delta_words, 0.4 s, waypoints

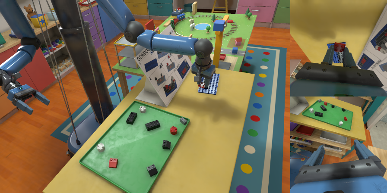R -551 550 651, 76 53 -38, -21 -35 -91, 94. L 218 605 783, 13 96 24, -78 -5 62, 31. Base. Camera 709, -8 64 76, 99 12 0

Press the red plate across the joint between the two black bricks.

R right 0 L right 44 down 18 away 113 tipnear 1 ccw 14 tipright 2 close 31 B500500500
